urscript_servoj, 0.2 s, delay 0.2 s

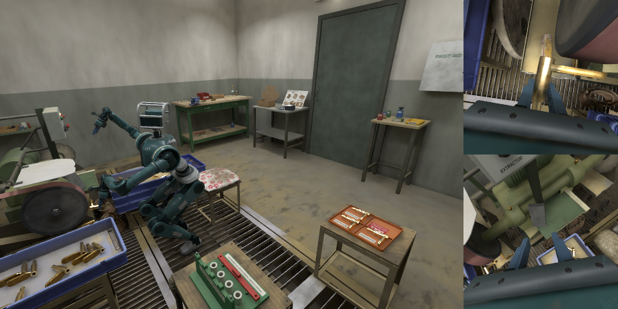R joints -32 91 83 102 -102 108 30, 370 -541 995, 57 -26 -78, -42 -91 0, 44. L joints 70 1 -93 82 -135 82 83, 486 -76 570, 43 1 -90, -4 -100 -3, 27. Torso joints 130. Base. Camera 466 1546 1437, -54 -76 -36, -81 59 -4
servoj([-0.5521, 1.5926, 1.4462, 1.7874, -1.7736, 1.8815, 0.5211]) # right
rq_move(154) # right
servoj([1.2194, 0.0185, -1.6313, 1.4362, -2.3619, 1.4303, 1.4551]) # left
rq_move(193) # left
set_torso([0.130])
set_base([0.000, 0.000, 0.0000])

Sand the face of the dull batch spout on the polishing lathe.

servoj([-0.5516, 1.5919, 1.4466, 1.7883, -1.7736, 1.8820, 0.5211]) # right
servoj([1.2202, 0.0207, -1.6305, 1.4429, -2.3655, 1.4313, 1.4596]) # left
rq_move(254) # left
set_base([0.000, 0.000, 0.0001])
